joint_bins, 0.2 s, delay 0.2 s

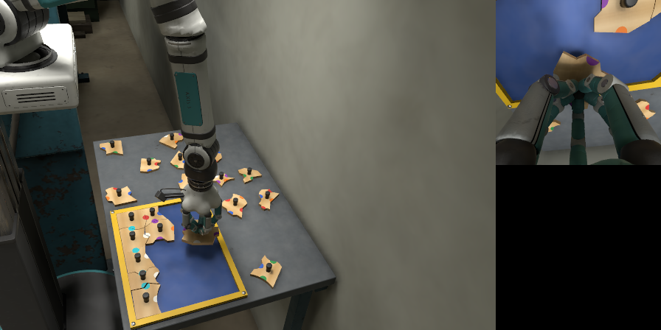R joints 33 60 112 1 8 -61, 415 -229 928, 0 0 -100, 89 46 0, 10, tips 0 -12 146, 12 -4 145, 8 11 146, -9 11 145, -12 -4 145. Torso joints 966. Base. Camera 219 -977 1751, 31 73 -62, 94 -32 9

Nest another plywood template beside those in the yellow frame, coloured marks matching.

138 126 142 148 116 158 0 128 128 128 128 128 128 128 128 128 128 128 128 128 128 128 128 128 128 128
